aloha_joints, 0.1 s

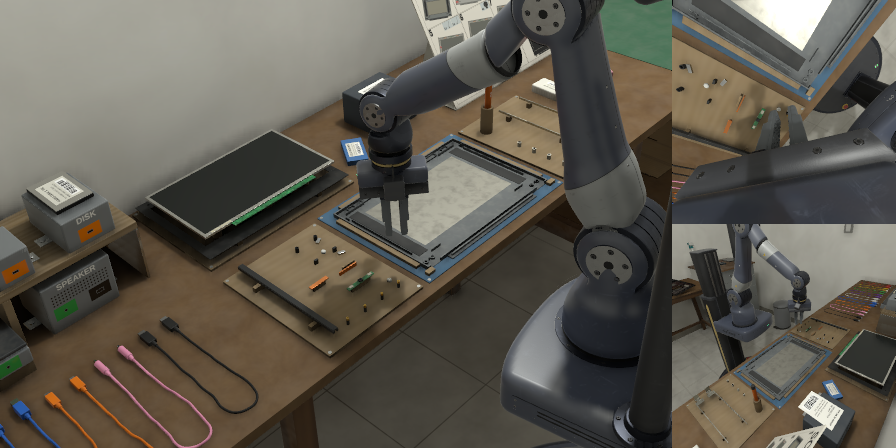R joints -4 25 100 3 59 54, 427 39 897, -7 4 -100, -78 -63 3, 14. Torso joints 440. Camera -264 1010 1816, 51 -61 -60, -80 -60 -7
[-0.074, 0.431, 1.753, 0.058, 1.023, 0.937, 0.13, 0.440]

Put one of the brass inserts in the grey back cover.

[-0.106, 0.434, 1.840, 0.036, 0.898, 1.186, 0.13, 0.439]
